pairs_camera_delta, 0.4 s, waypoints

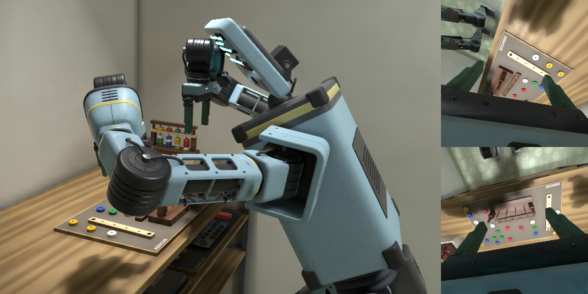R -68 -65 1224, -5 96 26, -34 23 -91, 110. L -229 58 1056, 9 90 42, -99 4 14, 110. Base. Camera 573, 5 -96 -26

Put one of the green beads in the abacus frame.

R: position x=+0 y=+0 z=+0 | L: position x=-4 y=-28 z=+42 rotation rx=-9.8 ry=+10.5 rz=+12.4 | base forward=+0 left=+0 turn_left=+0.0
